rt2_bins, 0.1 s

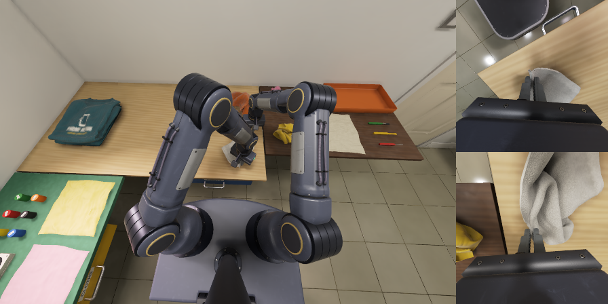R 583 -100 833, 0 2 -100, -8 100 3, 6. L 386 -45 832, 1 3 -100, 53 85 3, 6. Base. Head 3 60. Camera 40 3 1544, 49 3 -87, 5 -100 0

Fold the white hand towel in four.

0 128 129 135 127 128 119 252 128 130 135 128 129 129 238 128 128 128 128 128
